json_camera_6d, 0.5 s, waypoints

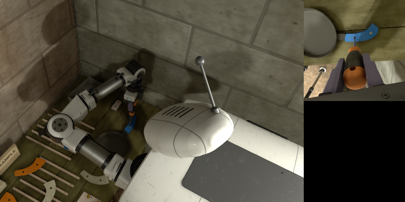R -90 20 1366, -11 65 76, 30 -71 64, 30. Base. Camera 1237, 9 -65 -76
{"arm": {"position": [-0.090, 0.020, 1.366], "rotation": [-0.949, -0.292, 0.116, 0.296, -0.706, 0.643], "gripper": 0.030}, "base": [0.000, 0.000, 0.000]}

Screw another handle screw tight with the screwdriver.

{"arm": {"position": [-0.092, 0.029, 1.376], "rotation": [-0.825, -0.478, 0.302, 0.557, -0.597, 0.577], "gripper": 0.021}, "base": [0.000, 0.000, 0.000]}
